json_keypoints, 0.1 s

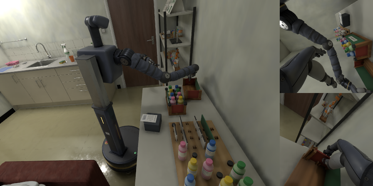R 521 -629 887, 12 4 -99, 97 23 13, 1, tips 15 39 124, 25 55 126, 6 56 125, -10 43 56, -22 42 51. L 387 -332 1074, -4 -96 -28, 98 1 -18, 96, tips 15 12 123, 21 -106 124, 4 -106 125, -13 -107 122, -28 -104 102. Base. Camera -756 -765 1572, 73 42 -54, 42 -90 -13
{"right": {"points": [506.0, -633.2, 1006.5, 510.3, -631.2, 886.1, 531.0, -626.3, 888.8], "thumb": [15.2, 39.4, 123.6], "index": [24.8, 55.3, 126.1], "middle": [6.1, 56.2, 125.4], "ring": [-9.8, 43.3, 55.8], "little": [-22.1, 41.7, 51.2]}, "left": {"points": [391.3, -216.8, 1107.7, 443.7, -331.0, 1063.2, 329.6, -332.7, 1084.6], "thumb": [15.1, 12.0, 123.1], "index": [21.1, -105.7, 124.2], "middle": [4.0, -106.2, 125.3], "ring": [-12.5, -106.9, 121.5], "little": [-28.1, -104.4, 102.2]}, "base": [0.0, 0.0, 0.000]}

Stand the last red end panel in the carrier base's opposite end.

{"right": {"points": [506.0, -633.4, 1005.9, 508.0, -631.9, 885.2, 533.2, -626.0, 888.6], "thumb": [15.2, 36.5, 123.6], "index": [24.8, 58.8, 126.0], "middle": [6.1, 59.7, 125.3], "ring": [-9.9, 43.5, 55.6], "little": [-21.7, 41.7, 51.2]}, "left": {"points": [391.4, -217.1, 1107.6, 443.8, -331.3, 1063.1, 329.8, -332.9, 1084.5]}}
